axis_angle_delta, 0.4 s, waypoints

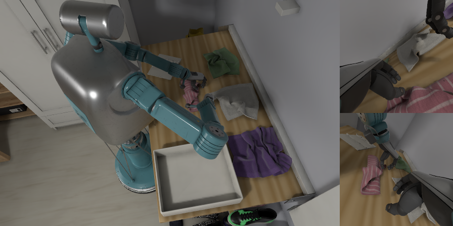R 352 -302 872, 0 15 -99, 94 34 5, 40, tips 15 19 125, 21 75 125, 4 75 125. L 468 -163 825, 9 -10 -99, -89 44 -13, 21, tips 15 -29 124, 21 -65 126, 4 -65 126. Base. Camera -199 -733 1915, 32 44 -84, 70 -71 -11

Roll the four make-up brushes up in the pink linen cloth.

right position: 0.0 0.0 0.0; gripper: 4.1; thumb: 0.0 0.0 0.0; index: 0.0 -0.1 0.0; middle: -0.1 0.0 0.0
left position: 0.3 2.2 4.1; rotation: -0.69 -0.73 0.02 4.5; gripper: 2.7; thumb: 0.0 0.3 0.0; index: 0.0 -0.3 0.0; middle: 0.0 -0.3 0.0
base: 0.0 0.0 0.0
